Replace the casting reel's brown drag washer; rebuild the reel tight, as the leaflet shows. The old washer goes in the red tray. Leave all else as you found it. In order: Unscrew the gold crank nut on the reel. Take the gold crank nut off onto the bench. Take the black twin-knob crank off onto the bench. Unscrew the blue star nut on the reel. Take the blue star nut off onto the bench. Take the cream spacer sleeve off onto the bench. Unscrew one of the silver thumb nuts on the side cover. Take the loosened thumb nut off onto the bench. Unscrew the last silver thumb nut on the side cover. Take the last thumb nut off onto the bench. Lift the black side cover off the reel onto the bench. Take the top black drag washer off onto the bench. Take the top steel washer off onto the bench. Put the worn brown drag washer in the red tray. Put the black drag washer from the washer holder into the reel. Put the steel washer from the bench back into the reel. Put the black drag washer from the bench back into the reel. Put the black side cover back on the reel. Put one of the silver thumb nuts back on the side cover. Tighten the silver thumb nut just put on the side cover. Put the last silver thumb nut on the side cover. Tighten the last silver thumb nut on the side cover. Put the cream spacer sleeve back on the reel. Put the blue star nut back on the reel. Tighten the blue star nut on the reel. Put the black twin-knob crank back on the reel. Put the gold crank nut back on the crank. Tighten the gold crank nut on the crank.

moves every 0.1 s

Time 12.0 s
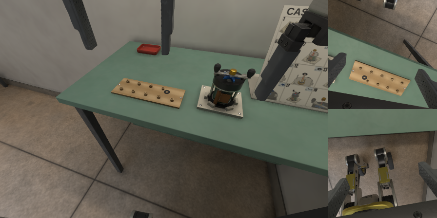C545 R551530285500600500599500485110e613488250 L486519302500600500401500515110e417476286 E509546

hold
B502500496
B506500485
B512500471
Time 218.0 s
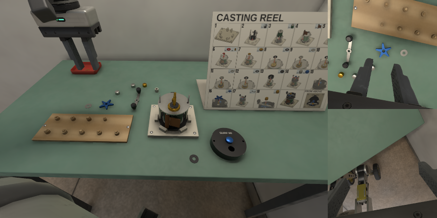C544 R617531278500600500593500463110e624504212 L448545333501600500400501503031e391513294 E522545

L461545513
L467549511
L477551508
L485550505
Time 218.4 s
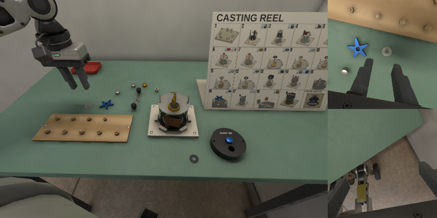C544 R617531278500600500593500463110e624504212 L434563338500600499400500503031e385523286 E522545

L492539502
L497526501
L500513500
hold
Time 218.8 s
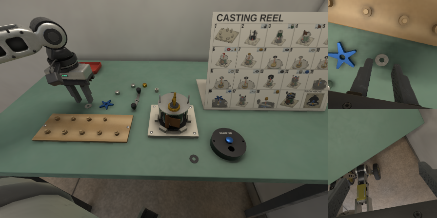C544 R617531278500600500593500463110e624504212 L431578338500600500400500503031e383525284 E522545

hold
hold
hold
L500508500
L500515500
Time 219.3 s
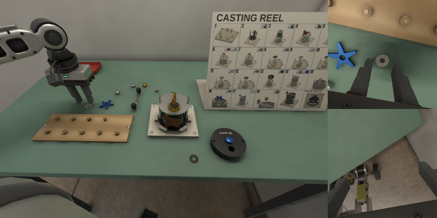C544 R617531278500600500593500463110e624504212 L431580338500600500400500503031e383525284 E522545

L500515500
L500510500
L501505500
L500502500
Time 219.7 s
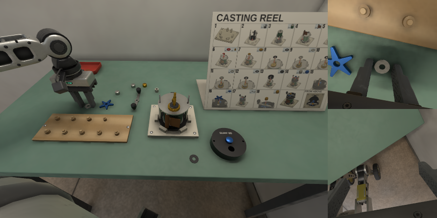C544 R617531278500600500593500463110e624504212 L431584339500600500400500503030e383526285 E522545

hold
L500502500500500500482
hold
hold
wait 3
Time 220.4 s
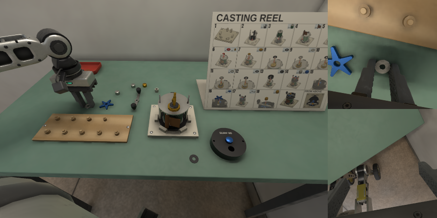C544 R616531278500600500593500463110e624504212 L431584339500600500400500503023e383526285 E522545

L501492500
L503480499
L512467496
L522460493
